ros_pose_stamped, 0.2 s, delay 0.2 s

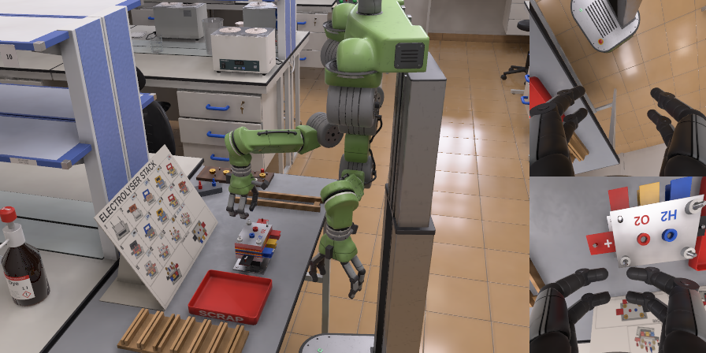R 394 6 123, 1 -3 -100, 33 95 -2, 22, tips 18 -19 131, 18 19 131, -18 18 130, -18 -18 131. L 113 348 131, 0 0 -100, -83 56 0, 93, tips 18 54 147, 18 -54 147, -18 -55 146, -18 55 147. Base. Camera 180 1517 1076, 8 -88 -48, -100 -8 -4
right_pose: {position: {x: 0.3940, y: 0.0063, z: 0.1235}, orientation: {x: 0.165, y: 0.986, z: -0.013, w: 0.008}}
right_gripper: {position: 0.0222}
right_thumb: {thumb_x: 0.0184, thumb_y: -0.0190, thumb_z: 0.1308}
right_index: {index_x: 0.0184, index_y: 0.0192, index_z: 0.1310}
right_middle: {middle_x: -0.0184, middle_y: 0.0185, middle_z: 0.1303}
right_ring: {ring_x: -0.0184, ring_y: -0.0184, ring_z: 0.1305}
left_pose: {position: {x: 0.1132, y: 0.3476, z: 0.1307}, orientation: {x: 0.470, y: -0.882, z: 0.000, w: 0.001}}
left_gripper: {position: 0.0926}
left_thumb: {thumb_x: 0.0184, thumb_y: 0.0542, thumb_z: 0.1466}
left_index: {index_x: 0.0184, index_y: -0.0544, index_z: 0.1467}
left_middle: {middle_x: -0.0184, middle_y: -0.0546, middle_z: 0.1465}
left_ring: {ring_x: -0.0184, ring_y: 0.0548, ring_z: 0.1465}
base: {forward: 0.0000, left: 0.0000, turn_left: 0.000}

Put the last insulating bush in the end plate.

right_pose: {position: {x: 0.3961, y: -0.0858, z: 0.1216}, orientation: {x: 0.374, y: 0.922, z: -0.093, w: 0.039}}
right_index: {index_x: 0.0184, index_y: 0.0190, index_z: 0.1310}
right_middle: {middle_x: -0.0184, middle_y: 0.0187, middle_z: 0.1305}
right_ring: {ring_x: -0.0184, ring_y: -0.0187, ring_z: 0.1306}
left_pose: {position: {x: 0.1132, y: 0.3475, z: 0.1309}, orientation: {x: 0.470, y: -0.882, z: 0.000, w: 0.001}}
left_gripper: {position: 0.0929}
left_thumb: {thumb_x: 0.0184, thumb_y: 0.0541, thumb_z: 0.1466}
left_index: {index_x: 0.0184, index_y: -0.0549, index_z: 0.1466}
left_middle: {middle_x: -0.0184, middle_y: -0.0551, middle_z: 0.1464}
left_ring: {ring_x: -0.0184, ring_y: 0.0555, ring_z: 0.1464}
base: {forward: 0.0000, left: 0.0000, turn_left: -0.001}
